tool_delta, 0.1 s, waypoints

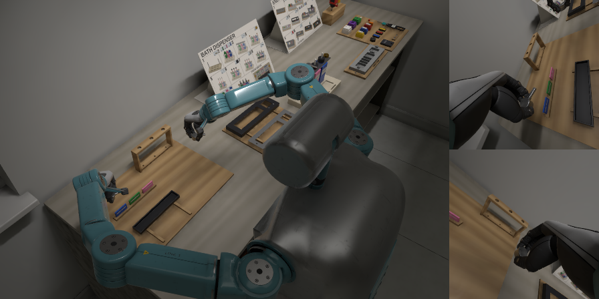R -104 969 1013, 0 100 1, -71 -1 70, 14, tips 15 33 124, 24 62 125, 6 62 125. L -363 984 744, 0 100 0, 19 0 -98, 14, tips 15 -33 124, 24 -62 125, 6 -62 125. Base. Camera 1139, 0 72 70, 100 -1 0

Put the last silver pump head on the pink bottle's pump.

R486478454501501491486t501510497i499495498m500495498 L518513458499500518486t501490497i499506498m500504498 B500500500
